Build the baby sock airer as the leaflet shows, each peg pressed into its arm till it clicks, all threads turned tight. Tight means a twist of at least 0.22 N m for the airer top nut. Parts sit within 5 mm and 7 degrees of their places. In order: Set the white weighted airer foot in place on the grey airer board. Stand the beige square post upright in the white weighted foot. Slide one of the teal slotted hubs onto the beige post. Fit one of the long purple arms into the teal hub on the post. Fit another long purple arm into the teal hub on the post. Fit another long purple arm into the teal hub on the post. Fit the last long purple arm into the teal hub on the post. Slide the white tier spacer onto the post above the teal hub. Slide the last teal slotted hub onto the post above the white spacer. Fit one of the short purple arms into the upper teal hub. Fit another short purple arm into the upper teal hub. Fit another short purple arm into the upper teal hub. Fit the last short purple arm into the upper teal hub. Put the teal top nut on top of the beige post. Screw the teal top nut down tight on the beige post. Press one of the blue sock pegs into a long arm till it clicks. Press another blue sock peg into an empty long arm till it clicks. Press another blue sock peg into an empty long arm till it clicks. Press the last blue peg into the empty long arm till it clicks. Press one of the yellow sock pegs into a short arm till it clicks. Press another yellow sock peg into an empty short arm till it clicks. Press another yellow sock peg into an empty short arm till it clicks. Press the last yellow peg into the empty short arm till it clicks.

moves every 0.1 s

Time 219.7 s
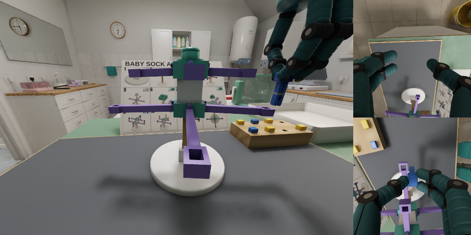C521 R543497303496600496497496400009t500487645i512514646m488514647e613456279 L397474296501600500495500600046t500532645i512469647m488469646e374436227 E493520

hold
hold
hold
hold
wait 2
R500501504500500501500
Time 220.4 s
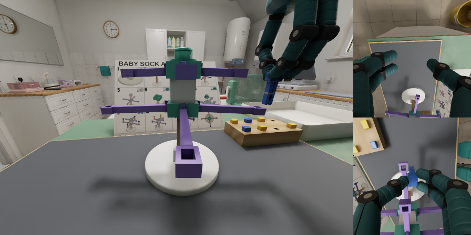C521 R542497304496600496499496400009t500487645i512514646m488514647e612456282 L395474293501600500493500600046t500532645i512469647m488469646e374436224 E491520

R501501509
R501501511500500501500
R500501510500499501500
R499502506500500501500t500522489i500482492
R500504502
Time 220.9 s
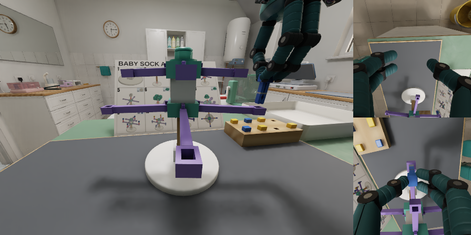C521 R541498308494600496499496400009t500487645i512514646m488514647e612457282 L395474293501600500493500600046t500532645i512469647m488469646e374436224 E491520

R500504500
R500503500
R500503500
R500504499
R500504499
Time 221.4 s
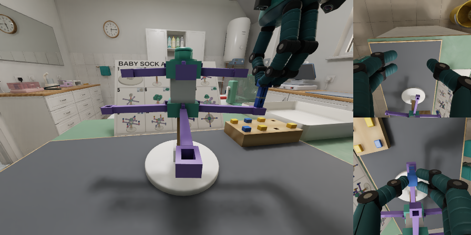C521 R541500308494600496499496400009t500487645i512514646m488514647e612458282 L395474293501600500493500600046t500532645i512469647m488469646e374436224 E491520

R500503500
hold
R500501500
hold
hold
